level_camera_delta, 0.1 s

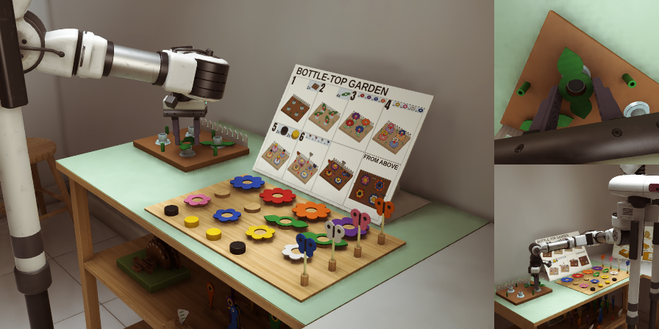R -163 543 1557, 2 100 1, -100 2 9, 42. Base. Camera 601, 0 37 93, 100 0 0

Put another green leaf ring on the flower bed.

R500503500500500500491 B500500500
